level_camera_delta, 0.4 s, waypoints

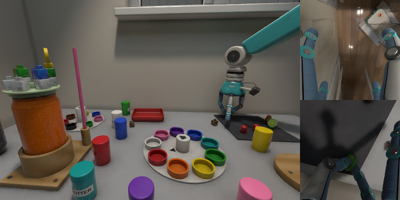R 315 199 513, 0 100 1, -86 0 51, 0, tips 0 -6 122, 88 0 115, 0 7 122, -91 0 113. L -406 -106 -40, 0 100 0, 74 0 67, 126, tips 0 73 123, 73 0 123, 0 -73 123, -73 0 123. Base. Head -42 16. Camera 234, 0 28 96, 100 0 0

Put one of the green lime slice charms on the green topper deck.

R488459492500497500500t500519486i493500504m500472477r509500506 L500500500 B500500500
